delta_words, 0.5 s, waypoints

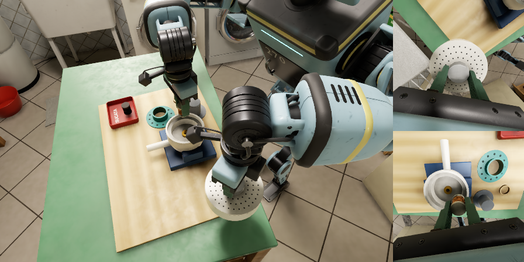R -61 536 492, 0 100 0, -49 0 87, 27. L 62 489 234, 0 100 0, 57 0 82, 42. Base. Camera 1536, -3 80 60, 100 4 0

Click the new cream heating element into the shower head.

R right 5 down 42 near 30 tipaway 0 close 7 L up 1 close 10 B500500500
